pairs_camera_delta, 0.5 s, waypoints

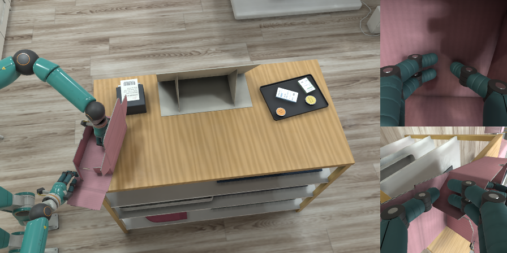R -466 209 1411, 18 -38 91, 5 -92 -39, 10, tips 0 -14 146, 12 13 147, -12 13 147. L -356 52 1516, -2 47 88, 20 -86 46, 17, tips 0 17 143, 12 -16 145, -12 -17 144. Base. Camera 2203, 1 -47 -88

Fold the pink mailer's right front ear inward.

R: position x=+44 y=-32 z=+15 rotation rx=-0.5 ry=-4.9 rz=-8.3 grip=+1 thumb thumb_x=+0 thumb_y=+0 thumb_z=+0 index index_x=+0 index_y=+0 index_z=-1 middle middle_x=+0 middle_y=+1 middle_z=+0 | L: position x=-1 y=+5 z=+11 rotation rx=+0.0 ry=-0.5 rz=+0.3 grip=+8 thumb thumb_x=+0 thumb_y=+3 thumb_z=+2 index index_x=+0 index_y=-5 index_z=+2 middle middle_x=+0 middle_y=-2 middle_z=+1 | base forward=+0 left=+0 turn_left=+0.0
